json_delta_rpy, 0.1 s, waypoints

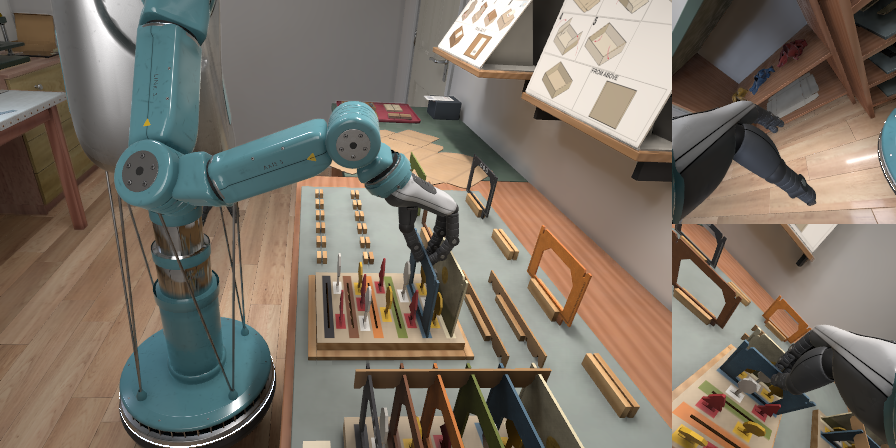R 318 -584 971, 9 -5 -99, 94 -32 10, 0, tips 15 39 124, 21 54 126, 4 54 125. L 144 310 581, -1 0 -100, -100 0 1, 96, tips 15 12 123, 21 -106 124, 4 -106 125. Base. Camera -38 -1019 1317, 37 79 -49, 92 -40 5

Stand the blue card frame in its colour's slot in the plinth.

{"right": {"position": {"x": 0.4, "y": 0.1, "z": -0.5}, "rotation": {"roll": -0.1, "pitch": 0.0, "yaw": 0.0}, "grip": 0.05, "thumb": {"thumb_x": -0.2, "thumb_y": -2.5, "thumb_z": 0.2}, "index": {"index_x": 0.0, "index_y": 3.1, "index_z": 0.1}, "middle": {"middle_x": 0.0, "middle_y": 3.2, "middle_z": 0.2}}, "left": {"position": {"x": -0.5, "y": 0.0, "z": 0.7}, "rotation": {"roll": 0.0, "pitch": -0.6, "yaw": 0.1}}, "base": {"forward": 0.0, "left": 0.1, "turn_left": 0.0}}
